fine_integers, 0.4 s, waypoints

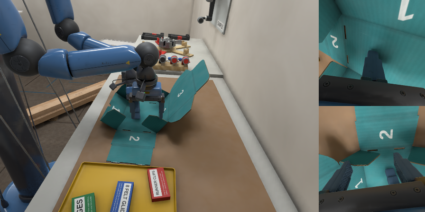R 491 -92 100, 2 6 -100, -100 -5 -2, 89. L 442 -1 26, 13 -47 -87, 10 88 -46, 0. Base. Camera 530 -688 512, 1 85 -53, 100 3 5
49127,-9154,10020,-22418,21204,355,8908,44158,-123,2589,916,28982,-7208,0,0,0,0

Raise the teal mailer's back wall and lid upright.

45735,-9312,9170,-25251,18142,768,8798,44058,-142,1778,911,29011,-7108,0,-8,14,6
